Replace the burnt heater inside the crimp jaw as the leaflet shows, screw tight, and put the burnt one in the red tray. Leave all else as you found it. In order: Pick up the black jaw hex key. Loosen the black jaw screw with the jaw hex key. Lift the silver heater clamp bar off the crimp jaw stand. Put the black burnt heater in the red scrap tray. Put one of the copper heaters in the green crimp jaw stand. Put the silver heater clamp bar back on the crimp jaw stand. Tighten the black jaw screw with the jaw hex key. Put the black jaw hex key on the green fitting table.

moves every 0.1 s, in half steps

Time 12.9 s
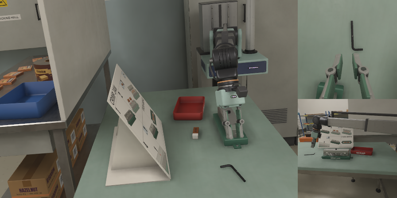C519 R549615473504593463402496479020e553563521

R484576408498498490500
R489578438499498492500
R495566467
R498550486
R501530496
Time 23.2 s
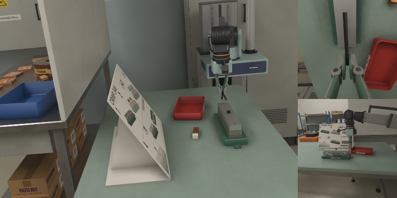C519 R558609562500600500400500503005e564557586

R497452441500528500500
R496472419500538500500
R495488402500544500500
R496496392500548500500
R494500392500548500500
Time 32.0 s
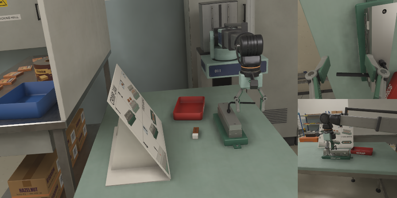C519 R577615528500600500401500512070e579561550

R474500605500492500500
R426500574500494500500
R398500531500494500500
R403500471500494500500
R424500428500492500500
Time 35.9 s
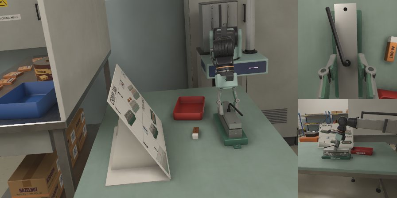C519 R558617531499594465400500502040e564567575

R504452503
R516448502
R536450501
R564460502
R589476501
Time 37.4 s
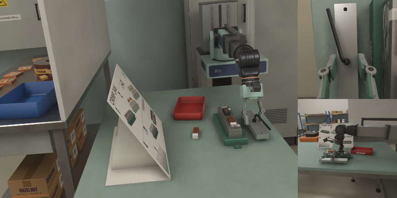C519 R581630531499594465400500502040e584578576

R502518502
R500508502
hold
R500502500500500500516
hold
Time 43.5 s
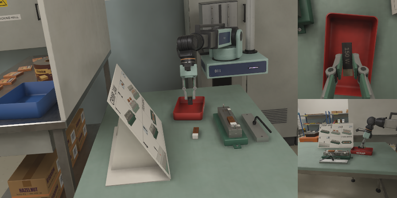C519 R529620586496594466400500509019e542570627

R500518500
R500536500
R500546500
R500548500
R500540500
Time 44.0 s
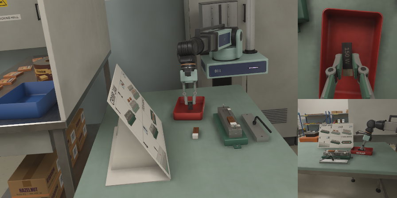C519 R529627586496594466400500509019e542576627

R502528500
R500516500500500500516
R500508500
hold
hold
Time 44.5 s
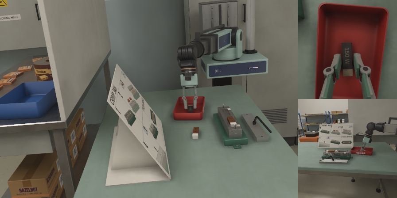C519 R529631586496594466400500509034e542579627

hold
hold
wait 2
R500486500
R500470498500500500503
R500448490
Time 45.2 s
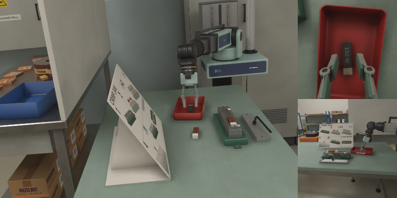C519 R529628586496594466400500509038e542578627

R500432476500500500505
R498430445501502504500
R495436412501506506500
R494456378505508509500
R492472353507510507500
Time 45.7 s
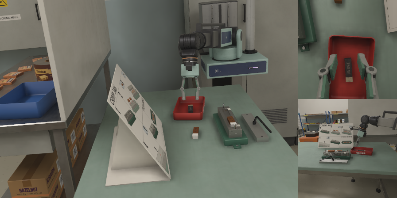C519 R528616571492594468401496512041e543567615

R494488339516510502500
R493498335525510496500
R494508339534508489500
R495518347541508486500
R495528372537506485500
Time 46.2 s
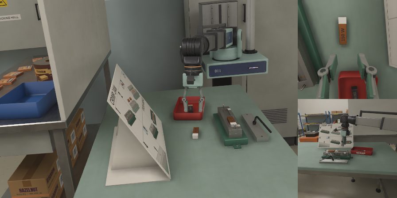C519 R527617539495599488402497518041e539563573

R497538398530504486500
R499540437520502491500
R501534466511502496500
R500522488
hold
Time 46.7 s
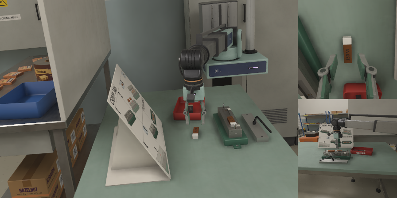C519 R527623528500600500402500519041e535569552

hold
hold
hold
R500506500
R500512500
R500522500
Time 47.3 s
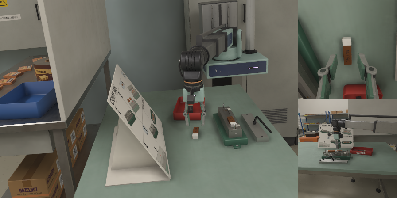C519 R527625528500600500402500520041e535570552

R500530500
R500534500
R500534500
R500530500
R500522500
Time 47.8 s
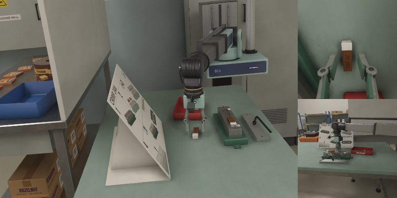C519 R527631528500600500402500520041e535575552

R500514500
hold
hold
R500500500500500500460
hold
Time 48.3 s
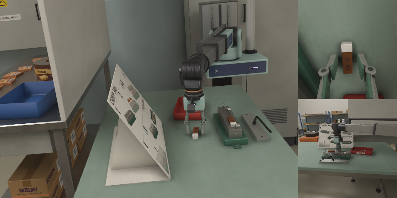C519 R527632528500600500402500520032e535577552

hold
hold
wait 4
R500488500
R500472500
R500442500
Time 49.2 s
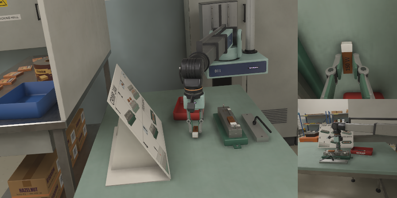C519 R527630528500600500402500520020e535576552

R500418500500502500500
R504404501498514500500
R510404503494528501500
R519424509488552500500
R528446512482576501500
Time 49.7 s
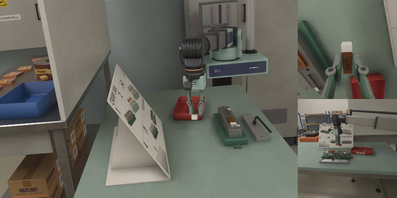C519 R528613529499600496407501537020e536560553

R536468518476596498500
R542480519472608496500
R544488519469614491500
R544490519466618485500
R544490519467618481500
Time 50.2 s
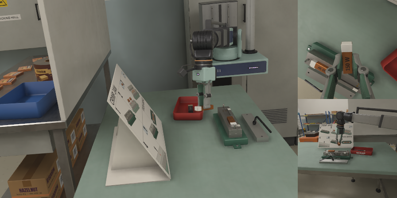C519 R537609532494597478459517589020e546558567

R543492521469618477500
R543494521480616473500
R545498521489616468500
R545502523501616466500
R545506523509616465500
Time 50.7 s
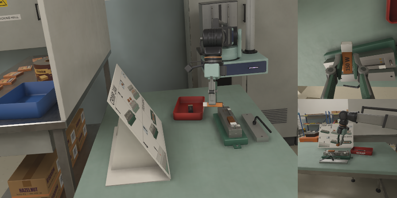C519 R546609537492596474541527587020e556558575

R545508523517616466500
R545508523519618470500
R545508525522618475500
R543510525523616479500
R537514522521602485500
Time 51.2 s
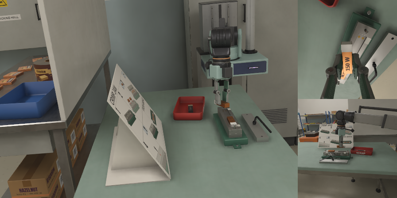C519 R554611542497600492595505531020e561558570

R530520517518582489500
R521526511511556494500
R511530506507532497500
R506528503504516499500
R502520500
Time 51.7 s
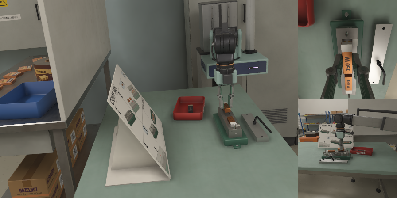C519 R558616543500600500600500499020e563562568

R500512500
hold
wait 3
R500500500
R500504500
R500508500
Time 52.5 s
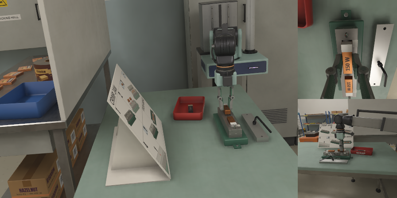C519 R558617543500600500600500498020e563564567

R500512502
R500512502
R500514500
R500510500
hold
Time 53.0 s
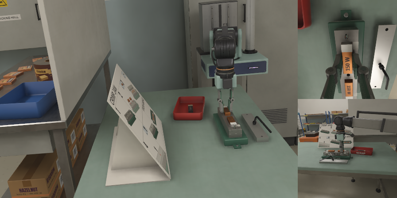C519 R558620543500600500600500498020e563566568

hold
hold
R500502500500500500516
hold
hold
hold
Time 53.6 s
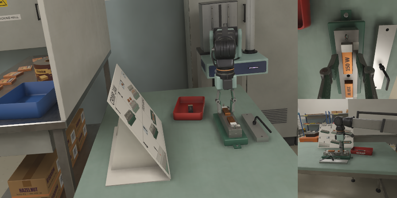C519 R558620543500600500600500498036e563566568

R500494500
R500482500
R502466500498494500503
R505452497498482500500
R511450494496460501505
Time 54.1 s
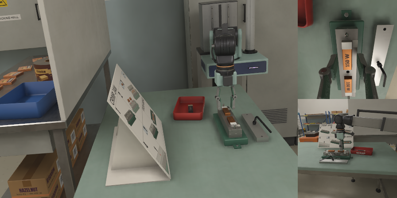C519 R558616543500600500600500501039e563563568

R518458491491434503500
R524472488490410502503
R528486486487392504500
R529494482487382508500
R531498482486376512500
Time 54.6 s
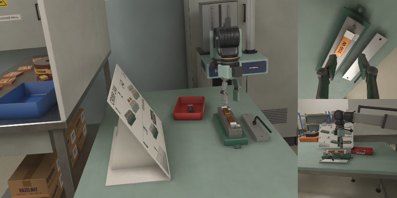C519 R563610541500600493582504558044e567558569

R531500481486374514505
R531500482487374516500
R531500482487376518500
R531500482487376520500
R533500483486376522505
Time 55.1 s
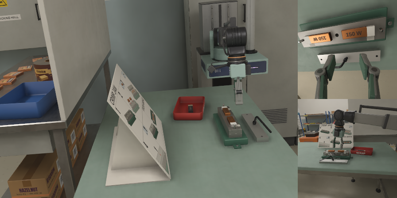C519 R569610537500599483507517598049e573558571

R533500481486376526500
R531500482486378528500
R531500482487378530500
R531500482487378532504
R531500482486380536500
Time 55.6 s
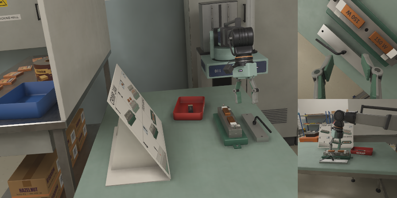C519 R575610534500596473427518566058e579560573

R531504484489388535500
R526510486489402533500
R520518489492424527500
R513522492493450517500
R507518495497472510500
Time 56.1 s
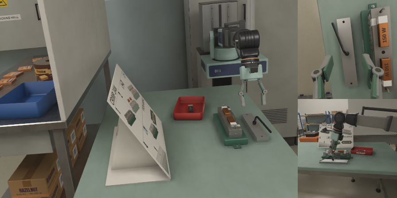C519 R580613531499594466400502508058e583563575

hold
R502504500500494502500
hold
hold
hold
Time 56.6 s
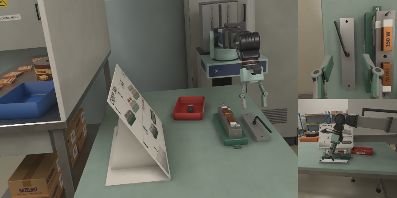C519 R581614531500594465400500501058e584564575

R500514500
R500532500
R500560500
R500580500
R500584500
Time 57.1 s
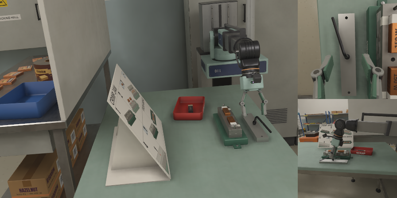C519 R581623531500594465400500502058e584571575

R500574500
R500554500
R500534500
hold
R500506500
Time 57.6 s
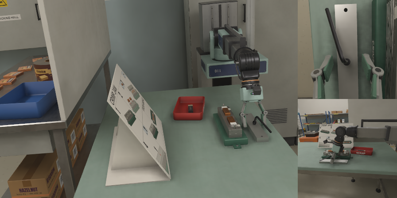C519 R581632531500594465400500502058e584580575

hold
R500500500500500500460
R500500500500500500460
R500500500500500500460
R500500500500500500460
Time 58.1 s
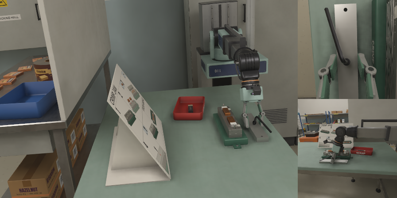C519 R581633531500594465400500502040e584580575

R500500500500500500490
R500500500500500500490
R500500500500500500490
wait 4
R500490500
R500478500
R500452500
R500426500
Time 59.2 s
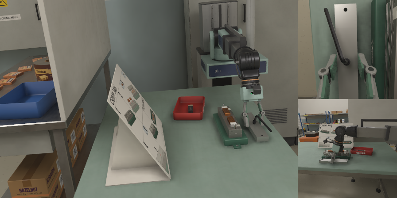C519 R581631530500594466400500502040e584578575

R498406502
R493396503
R477404503
R459422502
R433450502
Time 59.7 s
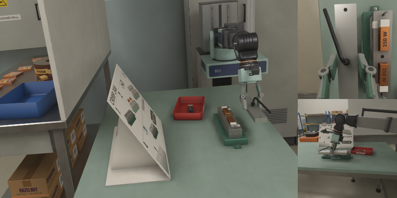C519 R578613531500594466400500501040e581563575

R415470503
R406488506
R412498505
R431506504
R451512503
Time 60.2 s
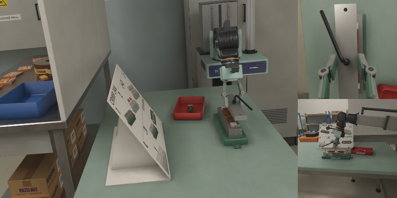C519 R561611531500594465400500501040e566561575

R473512502
R488510502
hold
hold
hold
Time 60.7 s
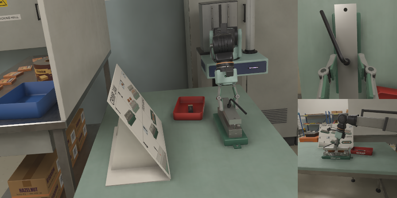C519 R558614531500594465400500502040e563564575

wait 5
R502494502
R501498504
R501504504
R500506502
R500508502
R500508502
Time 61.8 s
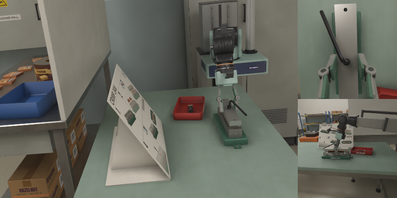C519 R558615531500594465400500502040e564565575

R500508502
R500508502
R500508502
R502508502
R502504502
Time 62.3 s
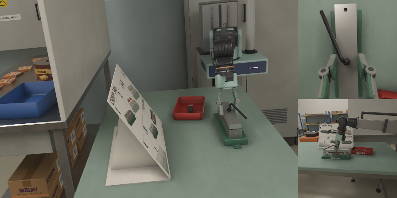C519 R558618531500594465400500502040e564568575

hold
hold
R500500502500500500512
hold
hold
hold
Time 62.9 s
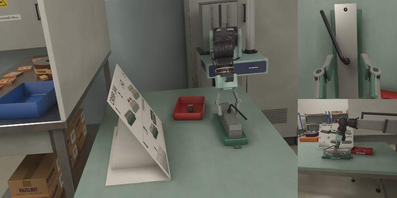C519 R558619531499594465400500502052e564568575

hold
R501492496510494502500
R503484490521484505500
R505468481538472506500
R506460477547464507500
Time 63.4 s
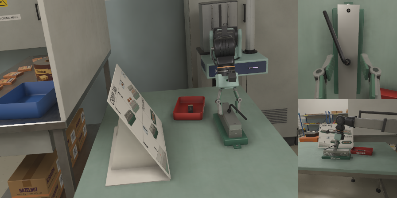C519 R558617530500597474400498494052e564565569

R504458476548464505500
R505464483542468502500
R504476488528480500500
R503488494514488500460
R500496498506496501460
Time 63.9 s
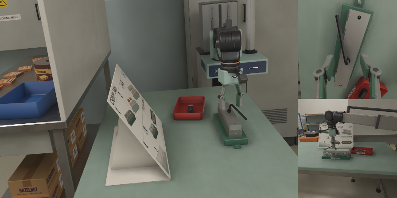C519 R559610527500600499403500475052e564557551

R500500500502498500460
R500500500500500500460
R500502500500500500475
hold
R500500500498500500500
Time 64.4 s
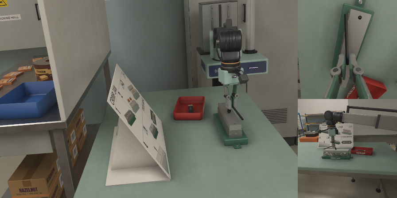C519 R559610527500600500403500474005e564557551

R499502506484500496500
R497502510471500492500
R496502516459500490500
R496500516455504489500
R497504508465518493500
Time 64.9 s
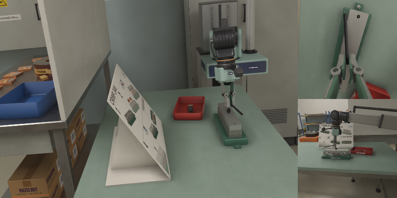C519 R558610529505598482403500474006e561558563

R497504504480536497500
R498502500494558499500
R496502499498576500500
R496502499500588500500
R496502499498592500500
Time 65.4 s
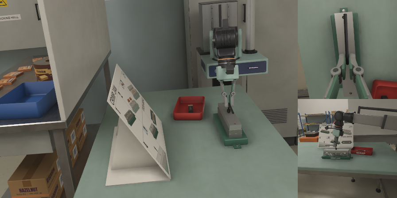C519 R558610530496596473401500513005e565559569

R496502499500584500500
R496502499498568500500
R498502500500544498500
R498502500498522500540
R498502500500508500540
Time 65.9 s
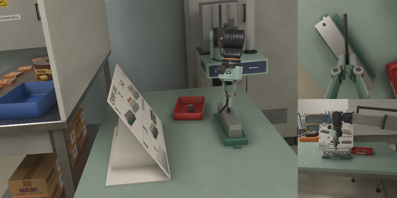C519 R557610530485596477416500554007e570559567

R500502500500502500540
R500500500500502500526
R500500500
hold
hold
hold
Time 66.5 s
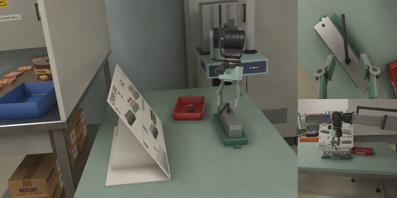C519 R557610530485596477416500555050e570559567

hold
hold
R500502500
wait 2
R500508502513500492512
R503514505525500482520
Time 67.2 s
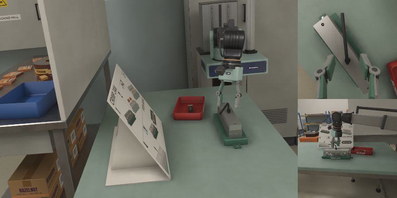C519 R557611530486597480416500555050e570560567

R503520505536500475500
R501520504538500474500
R489518492529498482500
R469514477
R439508475507496497500
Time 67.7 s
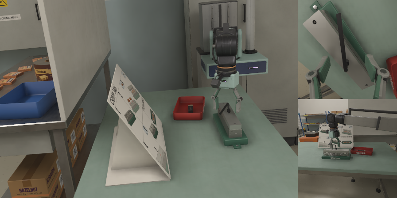C519 R555615529499600500416500554070e561561554

R415504487502496498500
R407502526500496498500
R419500565500496500500
R461500595500496500500
R508500604500494500500
